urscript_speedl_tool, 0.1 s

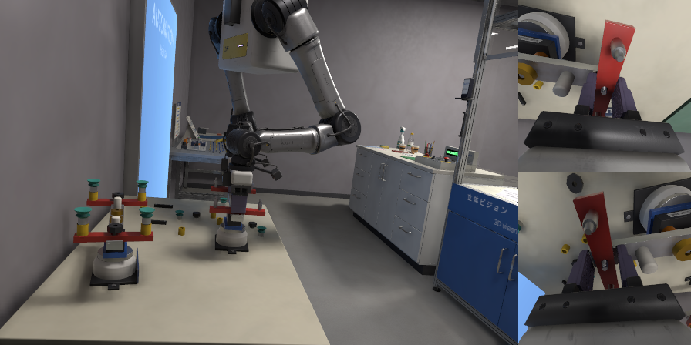R -57 286 1276, 0 100 0, 11 0 -99, 36. L -29 282 1017, 0 100 0, 11 0 -99, 25. Base. Camera 439, 2 18 98, 100 -10 0

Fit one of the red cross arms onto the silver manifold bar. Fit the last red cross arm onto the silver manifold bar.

speedl(in_tool([0.000, 0.000, 0.000, 0.00, 0.00, 0.00]), a=5) # right
rq_move(156) # right
speedl(in_tool([0.000, 0.000, 0.000, -0.01, 0.03, 0.00]), a=5) # left
rq_move(156) # left
set_base([0.000, 0.000, 0.00])
